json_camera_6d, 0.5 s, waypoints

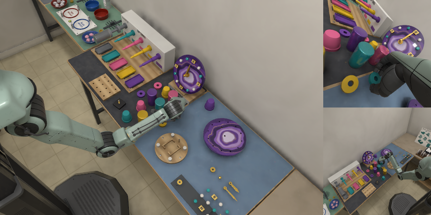R 72 38 1386, 6 58 82, 23 -80 55, 38, tips 20 28 149, 31 85 150, 8 85 150, -13 48 73. Base. Camera 1210, 1 -57 -82
{"arm": {"position": [0.072, 0.038, 1.386], "rotation": [-0.973, -0.153, 0.175, 0.226, -0.803, 0.552], "gripper": 0.038, "thumb": [0.020, 0.028, 0.149], "index": [0.031, 0.085, 0.150], "middle": [0.008, 0.085, 0.150], "ring": [-0.013, 0.048, 0.073]}, "base": [0.000, 0.000, 0.000]}

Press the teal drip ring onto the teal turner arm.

{"arm": {"position": [0.056, -0.045, 1.312], "rotation": [-0.944, 0.124, 0.307, 0.134, -0.703, 0.698], "gripper": 0.024, "thumb": [0.021, 0.046, 0.145], "index": [0.030, 0.077, 0.149], "middle": [0.007, 0.076, 0.147], "ring": [-0.013, 0.051, 0.068]}, "base": [0.000, 0.000, 0.001]}
